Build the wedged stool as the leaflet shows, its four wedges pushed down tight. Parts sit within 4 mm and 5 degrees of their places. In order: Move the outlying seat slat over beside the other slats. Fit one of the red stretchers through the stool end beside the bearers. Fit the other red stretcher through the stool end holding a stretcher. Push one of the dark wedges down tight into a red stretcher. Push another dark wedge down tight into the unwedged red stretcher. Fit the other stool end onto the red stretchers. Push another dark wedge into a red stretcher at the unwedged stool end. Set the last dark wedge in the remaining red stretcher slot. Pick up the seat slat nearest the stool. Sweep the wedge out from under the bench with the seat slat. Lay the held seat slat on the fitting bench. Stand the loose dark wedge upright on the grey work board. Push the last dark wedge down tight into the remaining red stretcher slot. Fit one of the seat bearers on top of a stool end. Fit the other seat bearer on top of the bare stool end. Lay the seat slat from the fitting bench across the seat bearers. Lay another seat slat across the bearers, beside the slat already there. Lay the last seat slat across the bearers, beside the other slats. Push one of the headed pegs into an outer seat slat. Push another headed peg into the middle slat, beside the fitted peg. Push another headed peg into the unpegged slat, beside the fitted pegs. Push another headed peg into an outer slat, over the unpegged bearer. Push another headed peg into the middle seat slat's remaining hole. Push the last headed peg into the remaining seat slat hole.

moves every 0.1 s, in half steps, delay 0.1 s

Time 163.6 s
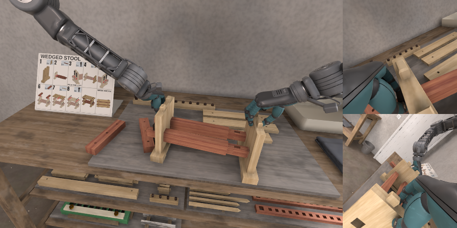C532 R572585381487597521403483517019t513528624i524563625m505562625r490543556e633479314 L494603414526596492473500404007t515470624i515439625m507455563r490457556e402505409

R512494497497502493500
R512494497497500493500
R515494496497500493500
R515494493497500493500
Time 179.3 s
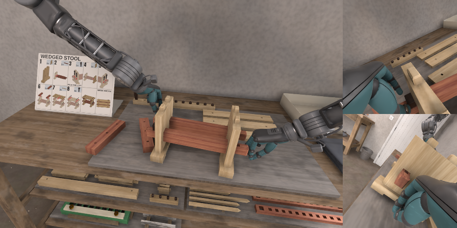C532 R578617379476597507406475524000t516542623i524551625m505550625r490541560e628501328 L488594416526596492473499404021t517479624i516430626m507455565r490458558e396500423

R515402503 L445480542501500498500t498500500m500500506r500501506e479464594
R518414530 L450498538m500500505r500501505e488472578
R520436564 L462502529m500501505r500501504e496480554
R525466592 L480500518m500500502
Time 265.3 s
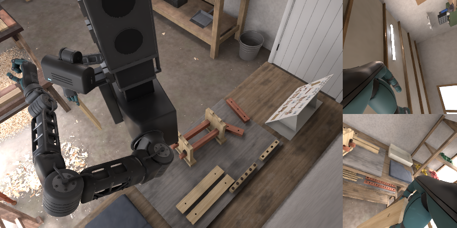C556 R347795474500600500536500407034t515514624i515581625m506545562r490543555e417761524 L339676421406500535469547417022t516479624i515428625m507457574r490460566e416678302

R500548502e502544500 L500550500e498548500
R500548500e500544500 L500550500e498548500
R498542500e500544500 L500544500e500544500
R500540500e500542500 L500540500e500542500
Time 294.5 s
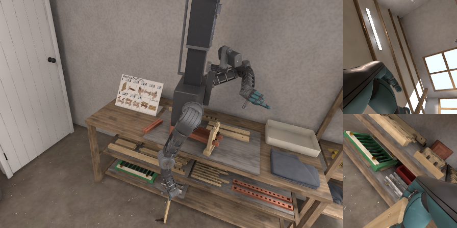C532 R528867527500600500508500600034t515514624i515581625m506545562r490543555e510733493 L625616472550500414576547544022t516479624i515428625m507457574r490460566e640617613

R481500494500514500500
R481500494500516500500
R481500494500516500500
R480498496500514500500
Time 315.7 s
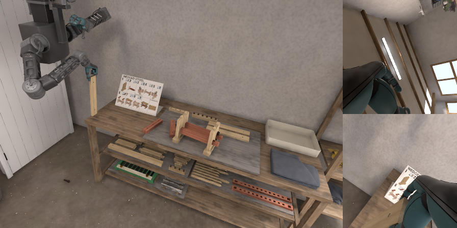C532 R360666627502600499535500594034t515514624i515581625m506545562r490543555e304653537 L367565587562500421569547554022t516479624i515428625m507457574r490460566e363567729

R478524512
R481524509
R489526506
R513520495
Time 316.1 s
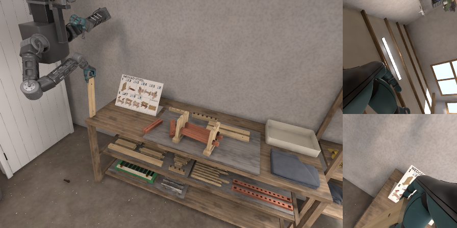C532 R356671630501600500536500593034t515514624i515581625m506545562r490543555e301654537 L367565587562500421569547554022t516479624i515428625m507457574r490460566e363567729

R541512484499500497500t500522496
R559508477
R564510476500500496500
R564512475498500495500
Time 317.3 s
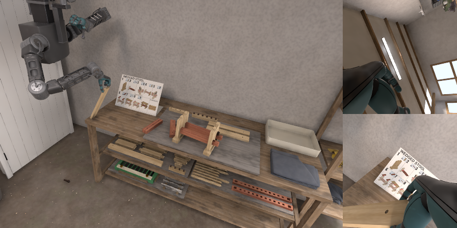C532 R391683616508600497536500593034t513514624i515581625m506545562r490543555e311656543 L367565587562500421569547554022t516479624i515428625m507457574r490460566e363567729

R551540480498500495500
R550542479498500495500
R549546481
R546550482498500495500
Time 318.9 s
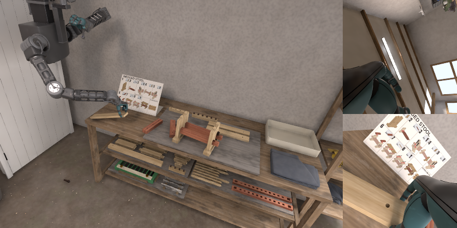C532 R425728603519598493535499594034t515514624i515581625m506545562r490543555e325664564 L367565587562500421569547554022t516479624i515428625m507457574r490460566e363567729

R516564493497502497500
R510558496497500497500
R510548497
R506542496499500497500
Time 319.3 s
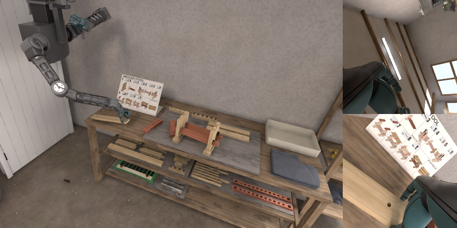C532 R428742602521597492536500593034t515514624i515581625m506545562r490543555e329665571 L367565587562500421569547554022t516479624i515428625m507457574r490460566e363567729

R505538498499500497500
R503530499499500497500
R503522499
R501518498
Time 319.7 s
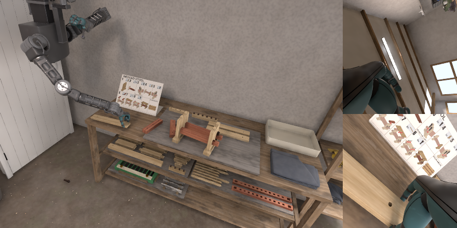C532 R429749602523597492535500593034t515514624i515581625m506545562r490543555e332665576 L367565587562500421569547554022t516479624i515428625m507457574r490460566e363567729

R502518501499502497500
R502518501
R500516500
R503510499498500499500
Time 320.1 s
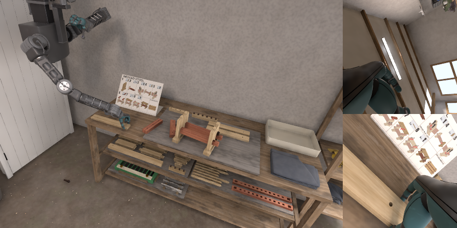C532 R429753602523597491536500593034t515514624i515581625m506545562r490543555e333665579 L367565587562500421569547554022t516479624i515428625m507457574r490460566e363567729

hold
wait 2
Rt502516498i501484499
Rt500505500i500495500
Rt500499500i500501500
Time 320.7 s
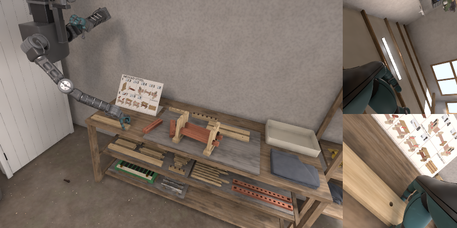C532 R430753602524597491536500593035t515513624i515582626m506545562r490543555e334664580 L367565587562500421569547554022t516479624i515428625m507457574r490460566e363567729

Rt500497500i500503500
Rt500495500i500505500
Rt501489500i501510500m500499505r500498504
Rt501491500i501512500m500499506r500497506
Rt501495500i501511499m500500506r500498507
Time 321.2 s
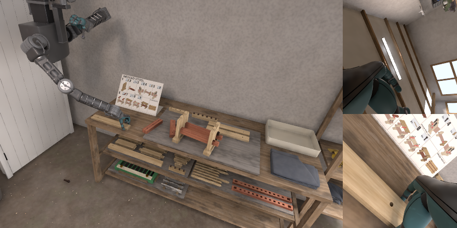C532 R430753601524597491536500593049t515504624i515590626m506544566r490541559e334665580 L367565587562500421569547554022t516479624i515428625m507457574r490460566e363567729

R497498501m500500506r500499506
R494480498m500499505r500500505
R489460495i500497500m500499505
R482448492t499501500i499495501
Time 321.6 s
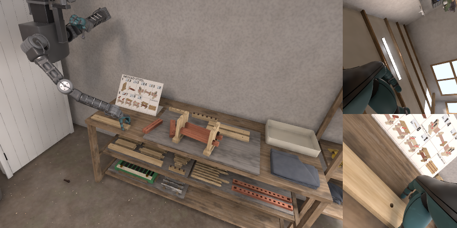C532 R429751602524597491536500593052t516503624i516596625m506544572r490541565e330666575 L367565587562500421569547554022t516479624i515428625m507457574r490460566e363567729

R474448494t499507500i499491501
R459458490501500503500t500512500i500486500
R442470483t500512500
R421486472502500505500t500510500i500489500
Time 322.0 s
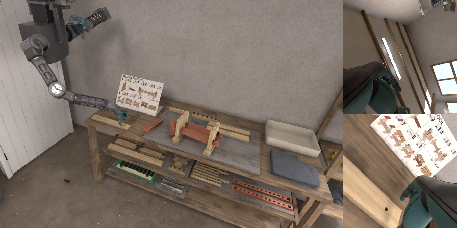C532 R422741600523597490536501593038t515511624i515584625m506544574r490541566e319668563 L367565587562500421569547554022t516479624i515428625m507457574r490460566e363567729

R403498467501500507500t500504500i500496500e422496431
R393502465501500509500t500501500i500496500
R392502464501500509500
R392504464501500509500t501507499i501490499m500500498r500500499
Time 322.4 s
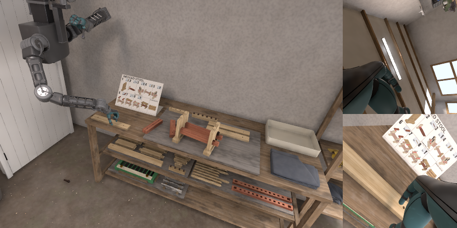C532 R401740593518598491536502593028t515517624i515576625m506544574r490541566e302666549 L367565587562500421569547554022t516479624i515428625m507457574r490460566e363567729

R392504464501500509500t500502500i500499500m500499500r500499500
R392502464501500509500t500507499i500494499m500500499r500500499
R392502464501500507500t499498501i499504501m500500501r500500501
R393506467503500508500t500498500
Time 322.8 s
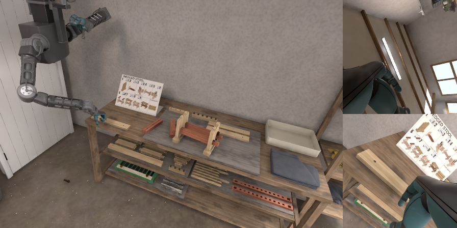C532 R378740585513599491536504593020t515522624i515571625m506543573r490540565e285658537 L367565587562500421569547554022t516479624i515428625m507457574r490460566e363567729

R391514470503500510500
R393524482501498509500
R392534494499498508500
R397546509499498508500
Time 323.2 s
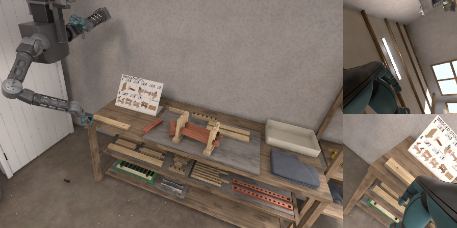C532 R355744580507599492536505593025t515519624i515575626m506543574r490541566e273649531 L367565587562500421569547554022t516479624i515428625m507457574r490460566e363567729

R403556521499498508500
R410564530498498506500
R412570535498498506500
R416572537498498506500
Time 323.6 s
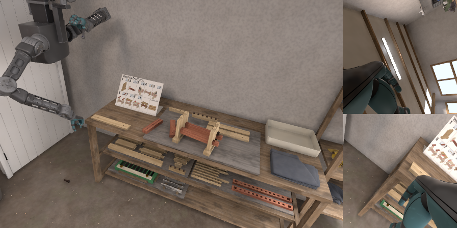C532 R333758585502600490534508594025t515519624i515575626m506543574r490541566e267650532 L367565587562500421569547554022t516479624i515428625m507457574r490460566e363567729

R416570537498498506500
R418570537498498506500
R416570537498498506500
R419572540498500506500
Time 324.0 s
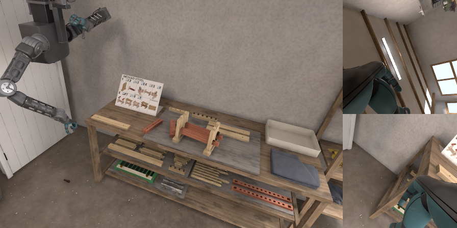C532 R317771592498599489533511594025t515519624i515575626m506543574r490541566e261657539 L367565587562500421569547554022t516479624i515428625m507457574r490460566e363567729

R420574543498500504500
R423574544498498504500
R423574544
R427576546
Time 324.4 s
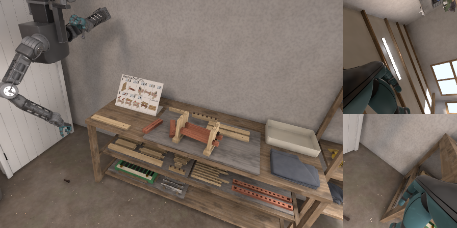C532 R301786601496599488532513594025t515519624i515575626m506543574r490541566e257665548 L367565587562500421569547554022t516479624i515428625m507457574r490460566e363567729

R428576548498498499500
R435572547
R442566541e509538551
R457552530e516530539
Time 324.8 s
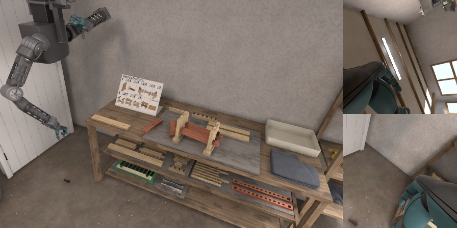C532 R286802611496599487531513594025t515519624i515575626m506543574r490541566e257674559 L367565587562500421569547554022t516479624i515428625m507457574r490460566e363567729

R467536521499498502500e522522526
R484520508e517510511
Re507504503
R498500499
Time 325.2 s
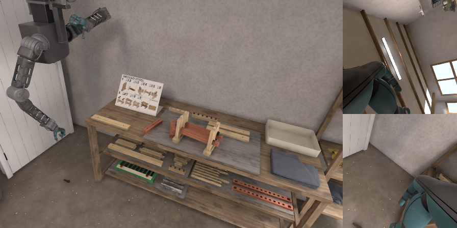C532 R280809615495599487530514594025t515519624i515575626m506543574r490541566e260677563 L367565587562500421569547554022t516479624i515428625m507457574r490460566e363567729

hold
hold
hold
R500504500 L500504500
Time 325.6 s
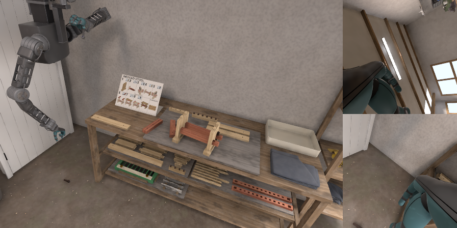C532 R280809615495599487530514594025t515519624i515575626m506543574r490541566e260676563 L367565587562500421569547554022t516479624i515428625m507457574r490460566e363567729

R500510500e502508501 L500510500e500510500
R502516501e498516499 L500516500e500516500
R500522500e499524497 L500524500e500524500
R499530497e499530497 L500528500e500530500
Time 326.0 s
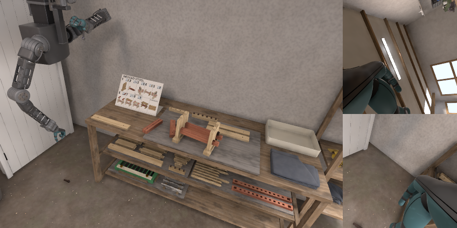C532 R280812615495599487530514594025t515519624i515575626m506543574r490541566e260680563 L367569587562500421569547554022t516479624i515428625m507457574r490460566e363570729

R501536498e498536499 L500536500e500536500
R500542500e503542499 L500542500e500540500
R499548502e509546499 L500548500e502546501
R501554498e514550503 L500552500e503550499
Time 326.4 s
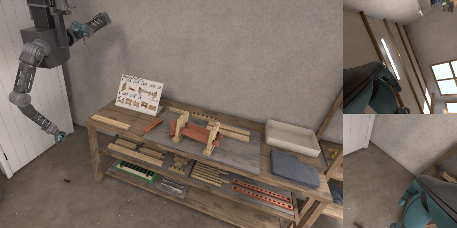C532 R280822615495599487530514594025t515519624i515575626m506543574r490541566e261688563 L367579587562500421569547554022t516479624i515428625m507457574r490460566e363578729

R500554500e508548508 L500552500e504550500
R500546500e495544507 L500546500e502544501
R499540502e498542499 L500542500e500542500
R498540499e504542495 L500540500e500540500
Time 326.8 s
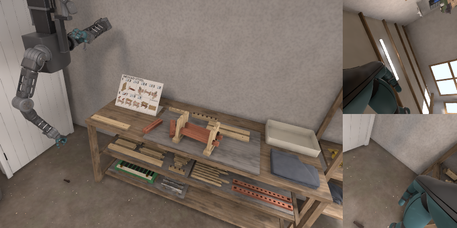C532 R280831615495599487530514594025t515519624i515575626m506543574r490541566e262698564 L367587587562500421569547554022t516479624i515428625m507457574r490460566e364588728

R501542498e501542498 L500542500e500542500
R500544500e499544502 L500542500e500542500
R499546502e496544505 L500544500e500544500
R500542500e496542500 L500542500e500542500
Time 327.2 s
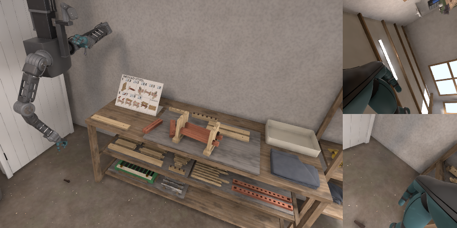C532 R280840615495599487530514594025t515519624i515575626m506543574r490541566e262707564 L367596587562500421569547554022t516479624i515428625m507457574r490460566e364597728

R500542500e503542497 L500544500e500544500
R498542499e501542498 L500542500e500542500
R500546500e502544501 L500544500e500544500
R499544502e495544502 L500542500e500544500
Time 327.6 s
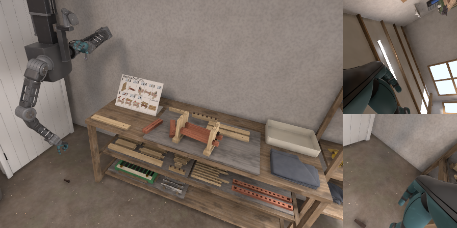C532 R280849615495599487530514594025t515519624i515575626m506543574r490541566e262716564 L367606587562500421569547554022t516479624i515428625m507457574r490460566e364606728

R502546501e503544499 L500546500e500546500
R501544498e498544499 L500544500e500544500
R501542498e499542497 L500542500e500542500
R498544499e503542499 L500544500e500544500
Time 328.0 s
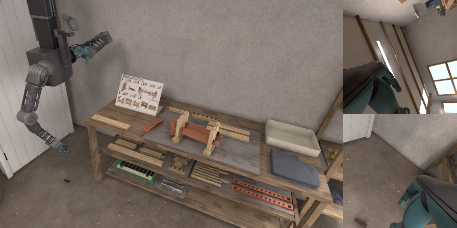C532 R281858615495599487530514594025t515519624i515575626m506543574r490541566e262725564 L367615587562500421569547554022t516479624i515428625m507457574r490460566e364616728

R500544500e497544503 L500544500e500544500
R502542501e498542499 L500542500e500542500
R499540502e504542495 L500540500e500540500
R501544498e508542497 L500544500e500544500
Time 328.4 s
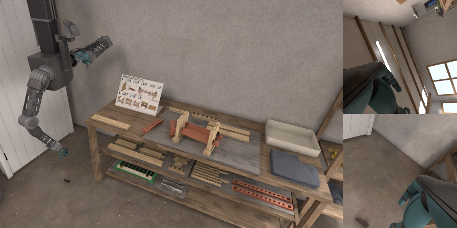C532 R280867615495599487530514594025t515519624i515575626m506543574r490541566e262734564 L367624587562500421569547554022t516479624i515428625m507457574r490460566e364624728

R501544498e495544502 L500544500e500544500
R500544500e497544501 L500544500e500544500
R497542501e498542499 L500542500e500542500
R500544500e503542499 L500542500e500542500
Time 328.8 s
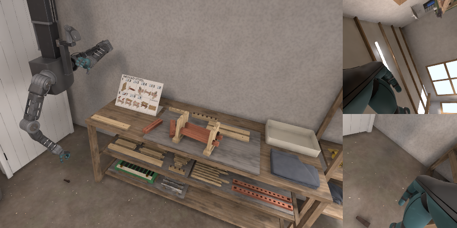C532 R280876615495599487530514594025t515519624i515575626m506543574r490541566e262743564 L367633587562500421569547554022t516479624i515428625m507457574r490460566e364634728

R500544500e497544501 L500544500e500544500
R500544500e501544498 L500544500e500544500
R500542500e501542498 L500542500e500544500
R500544500e503542499 L500544500e500544500
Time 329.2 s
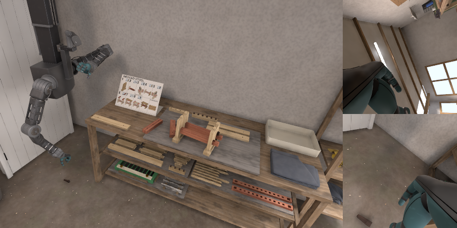C532 R280885615495599487530514594025t515519624i515575626m506543574r490541566e262753564 L367642587562500421569547554022t516479624i515428625m507457574r490460566e364643728

R500546500e498544504 L500546500e500544500
R500542500e495542502 L500542500e500542500
R500540500e499540497 L500540500e500540500
R500540500e503542497 L500540500e500542500
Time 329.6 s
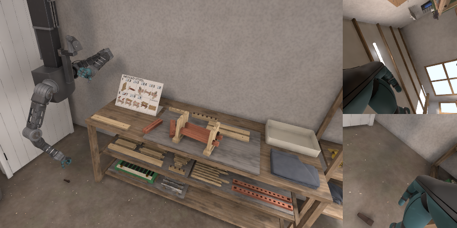C532 R280894615495599487530514594025t515519624i515575626m506543574r490541566e262761564 L367651587562500421569547554022t516479624i515428625m507457574r490460566e364652728

R503544499e505542498 L500544500e500544500
R500544500e497544501 L500544500e500544500
R500542500e496542498 L500542500e498542499
R497536501e497538492 L500536500e497538501
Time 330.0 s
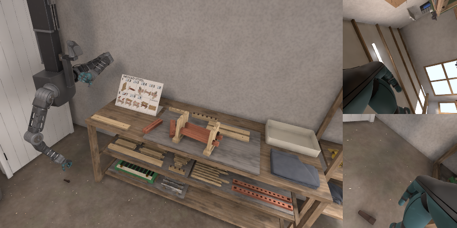C532 R281903615495599487530514594025t515519624i515575626m506543574r490541566e262771564 L367660587562500421569547554022t516479624i515428625m507457574r490460566e364661728

R500530500e490534492 L500528500e496534500
R501522498e491526496 L500522500e497526501
R500514500e496516500 L500516500e500516500
R500508500e500506500
